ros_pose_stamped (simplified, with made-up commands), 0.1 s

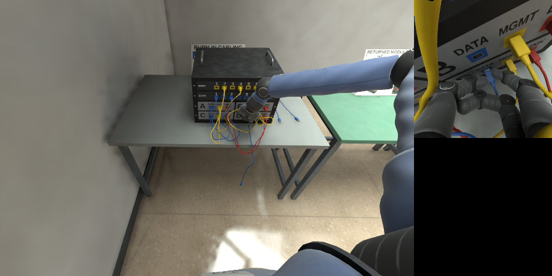R 894 -451 869, 56 -17 -81, -61 -75 -26, 0, tips 0 0 166, 15 26 178, -15 -25 119. Base. Head -14 46. Camera 134 -27 1572, 67 -16 -73, -24 -97 0
pose: {position: {x: 0.8940, y: -0.4515, z: 0.8690}, orientation: {x: -0.885, y: 0.351, z: -0.306, w: 0.025}}
gripper: {position: 0.0000}
thumb: {thumb_x: 0.0000, thumb_y: -0.0003, thumb_z: 0.1661}
index: {index_x: 0.0152, index_y: 0.0259, index_z: 0.1782}
middle: {middle_x: -0.0152, middle_y: -0.0249, middle_z: 0.1190}
base: {forward: 0.0000, left: 0.0000, turn_left: 0.000}
head: {pan: -0.239, tilt: 0.806}

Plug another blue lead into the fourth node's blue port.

pose: {position: {x: 0.8923, y: -0.4505, z: 0.8676}, orientation: {x: -0.886, y: 0.349, z: -0.305, w: 0.026}}
thumb: {thumb_x: 0.0000, thumb_y: 0.0124, thumb_z: 0.1570}
index: {index_x: 0.0152, index_y: 0.0028, index_z: 0.1703}
middle: {middle_x: -0.0152, middle_y: -0.0252, middle_z: 0.1187}
head: {pan: -0.238, tilt: 0.806}
